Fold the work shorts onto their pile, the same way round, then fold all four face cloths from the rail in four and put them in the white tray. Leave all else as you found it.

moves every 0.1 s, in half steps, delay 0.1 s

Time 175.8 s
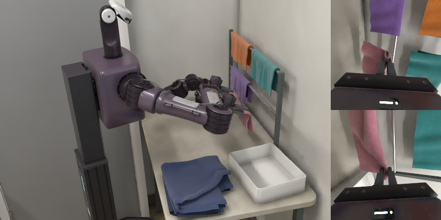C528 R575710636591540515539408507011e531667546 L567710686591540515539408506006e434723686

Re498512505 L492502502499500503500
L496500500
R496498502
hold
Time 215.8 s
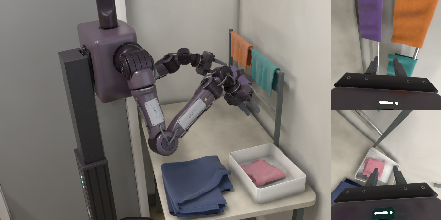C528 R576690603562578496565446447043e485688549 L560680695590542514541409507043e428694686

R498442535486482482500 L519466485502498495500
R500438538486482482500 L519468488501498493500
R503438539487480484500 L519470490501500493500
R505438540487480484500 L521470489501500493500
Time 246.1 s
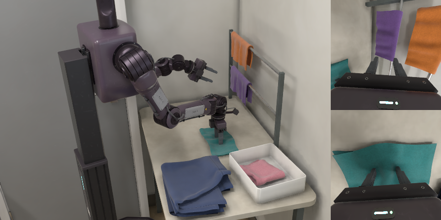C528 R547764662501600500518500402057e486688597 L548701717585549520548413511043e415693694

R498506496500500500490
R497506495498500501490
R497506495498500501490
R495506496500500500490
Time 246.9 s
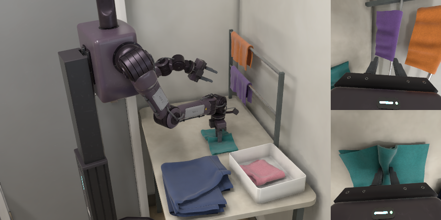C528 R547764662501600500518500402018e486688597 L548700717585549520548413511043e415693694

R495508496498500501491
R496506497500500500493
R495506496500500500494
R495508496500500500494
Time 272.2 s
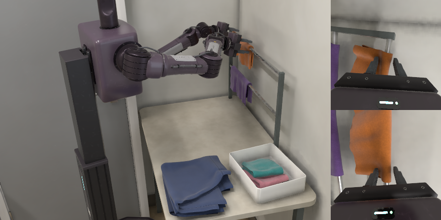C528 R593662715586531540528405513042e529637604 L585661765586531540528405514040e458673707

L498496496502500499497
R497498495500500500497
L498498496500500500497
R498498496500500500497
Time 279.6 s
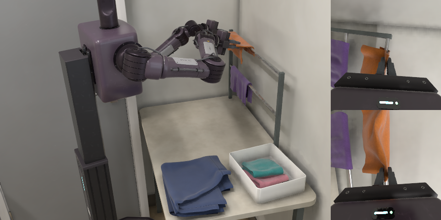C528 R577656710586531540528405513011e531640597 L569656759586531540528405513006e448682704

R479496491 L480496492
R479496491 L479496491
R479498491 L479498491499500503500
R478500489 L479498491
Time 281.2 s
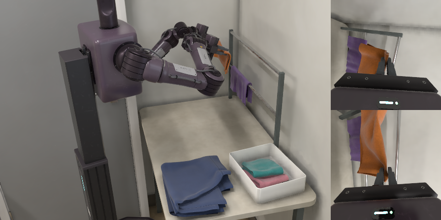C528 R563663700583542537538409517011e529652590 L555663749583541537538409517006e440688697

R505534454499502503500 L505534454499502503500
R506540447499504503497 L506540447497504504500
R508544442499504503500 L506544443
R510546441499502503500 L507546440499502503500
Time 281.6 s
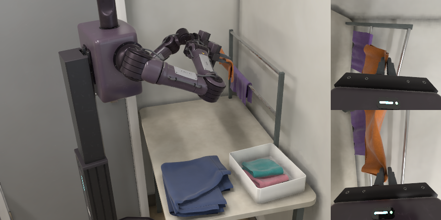C528 R564671690583544535540410518011e530654580 L556671739583544535540410518006e434690697

R509550439499502503500 L509550439499502503500e481504499
R509552439499504503500 L509550439499504503500e486504496
R509552439499504503500 L508552437499504503500e490502498
R510552441499502503500 L508552442499502503500e495502498
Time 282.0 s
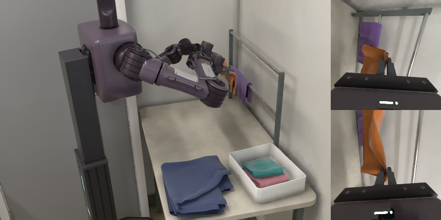C528 R567683677583546533543411517009e531652568 L559682726583546532542411517006e429691697

R509552443497502504500 L507552444500502504500
R508550446497502504500 L505552445500502504500
R505550450499502503500 L505548450499502503500
R505546454499504503500 L505546454499502503500
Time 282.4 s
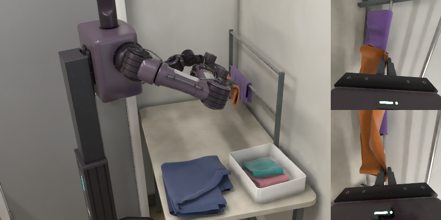C528 R569694664582548531545412517009e532647559 L561694714582548531545412517006e428692696

R505542461 L505542461497504504500
R503540467499502503500 L503538467
R503538471e503486494 L503538471
R502536474 L502536474
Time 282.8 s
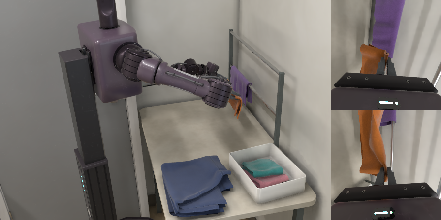C528 R570704656581550529547413517009e532644556 L562704706582550529547413517006e428692694

R503532476498500501500 L503532476499502503500
R501532477 L502532478
R501532481499502503500 L502530478e507502483
R502530483 L501530481
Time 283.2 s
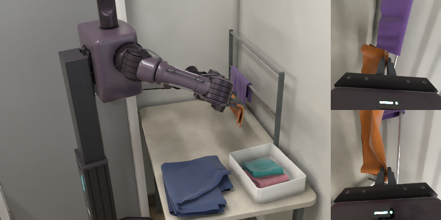C528 R571712651581551529548414517009e533643555 L563712701581551528548414517005e429693691

R500528482 L501528484499500503500
R501526484 L501526484
R500526487498500501500 L500524487
R501524488 L501522488
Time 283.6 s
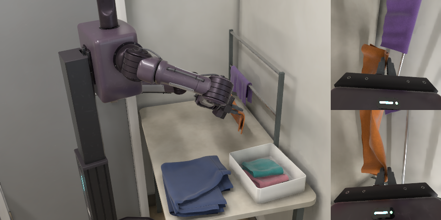C528 R572718647581552528549414517009e533643555 L564718697581552528549415517005e430693689

R499522489 L501522488498502501500
R500520491501500502500 L500520491
R500518491 L498518492
R500516491 L498518492501500502500
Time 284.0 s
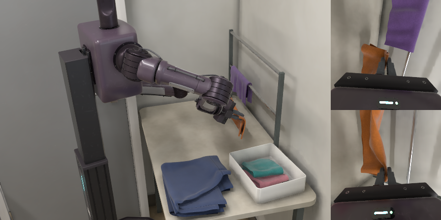C528 R573724645580553528550415517009e532644556 L565723694581552527549415517005e431693688

R498510496 L498510496
R497502499
hold
hold
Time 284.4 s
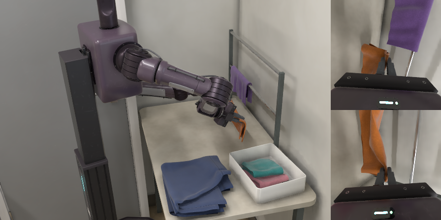C528 R573726644580553528550415517009e532644556 L565725694580553527550415517005e431693688

hold
R498498501500502500500
R497498504 L497500504
hold
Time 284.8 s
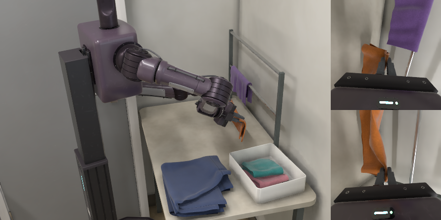C528 R573726644580553527550415517009e532644556 L565725694580553527550415517005e431693688

L497498504
hold
hold
hold
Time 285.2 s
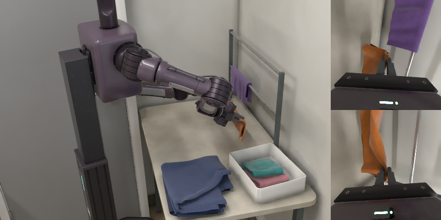C528 R573726645580553527550415517009e532644556 L565725694580553527550415517005e431693688

hold
hold
hold
hold
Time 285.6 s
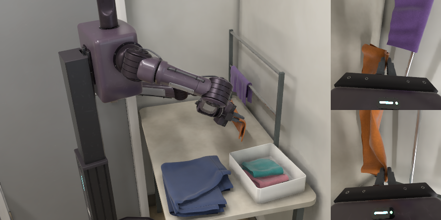C528 R573726645580553527550415517009e532644556 L565725694580553527550415517005e431693688

R498506501498500501500 L497506499
R498516501 L497516499499500503500
R496520500499500503500 L497520499
R497522499 L498520501499500503500
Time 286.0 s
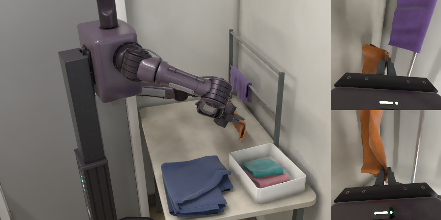C528 R573729645580554527551416517009e532646557 L565728694580554527551416517005e432693688

R497522499499500503500 L496522500497500504500
R496522500497500504500 L496520500
R493518499 L493520499499500503500
R488516499499500503500 L488518499500500504500
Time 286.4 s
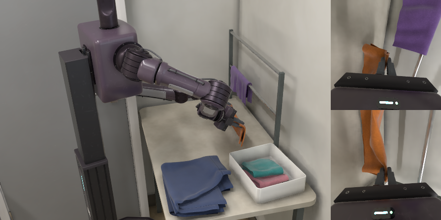C528 R573734645579556526553417518009e531648558 L565733694579556527553417518005e432693687

R480516497500500504500 L480516497498500505500
R470514495498500505500 L470514495
R463514495e500502504 L463512495497500504500
R461514494499500503500 L459514495498500505500
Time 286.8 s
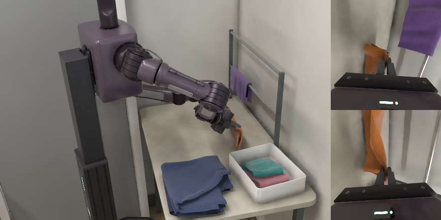C528 R567738644577559526556419519009e531650559 L559737693577559526556419519005e428694687

R459514495498500505500 L460516496498500505500
R461518494 L461518494
R465520494497500504500 L465520494500500504500
R468522494497500504500 L470522495498500505500
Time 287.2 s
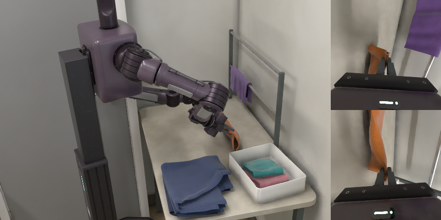C528 R559742642575562525558421520009e530652559 L551741692575561526558421520005e421695688

R470524495500500504500 L470526495
R473526496500500504500 L473526496497500504500
R473526496497500504500 L473526496498500505500
R473526496497500504500 L474526498498500505500e489500492
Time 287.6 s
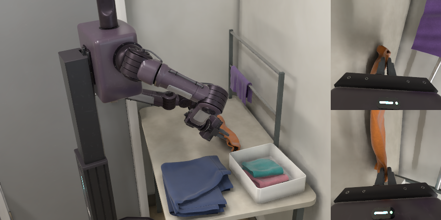C528 R553748641573564524561423521009e529655561 L545747691573564525561423521005e418695687

R476526497497500504500 L475528495e488500490
R478524496500500504500 L477524494499500503500
R475522495500500504500 L476520497500500504500
R475518495 L476520497
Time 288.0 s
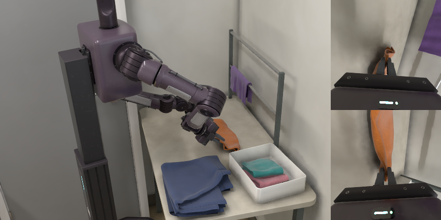C528 R548753641571567524563426521009e528657562 L540753690571567524563425522005e414695686

R478518496498498501500 L478518496499500503500
R478516496 L478516496
R478514496499500503500 L479514495
R480512497 L480512497498500501500
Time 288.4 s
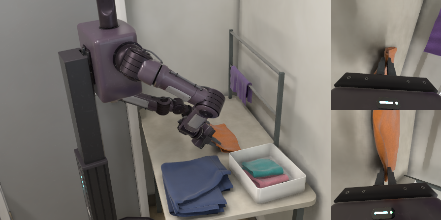C528 R544757640569568524564427522009e527659564 L536757689570567524564426522005e412695686

R483510498 L483510498
R485508497 L486508499
R490504498 L490504498
hold
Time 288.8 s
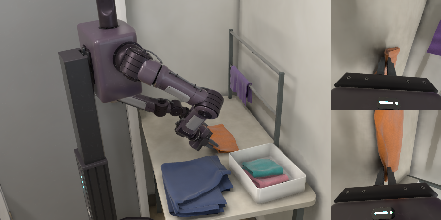C528 R541759639569568524564427522009e526660565 L533759689570568523564427522005e410695686

hold
L497500499
hold
hold
L498498501
R497498499500500500519 L498498501500500500523
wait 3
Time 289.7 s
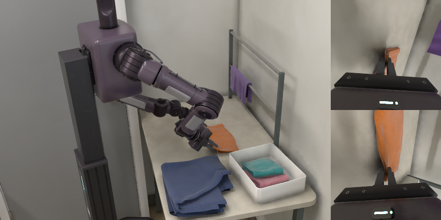C528 R541759639569568524564427522009e526661565 L533759689570568523564427522005e409695686

hold
hold
hold
hold
R496498497 L495498498
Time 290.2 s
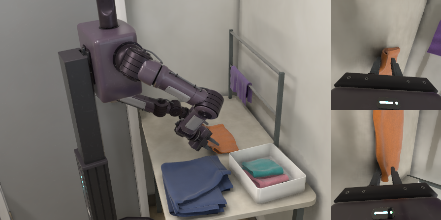C528 R541759639569568524564427522028e526661565 L533759689570568523564427522028e410695686

R486498496 L486496494
R477494492 L477494492
R471490493 L473490492
R474486493 L474486493
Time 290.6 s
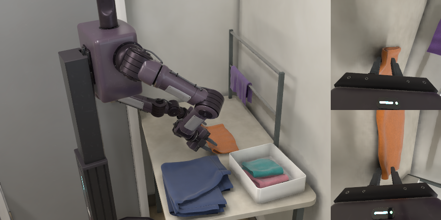C528 R537758638569568524565427522028e527660566 L529758687570568523564427522028e406694686

R480480497 L480482497
R487476498 L487478498
R491470500 L493470499
R494466501 L495466503
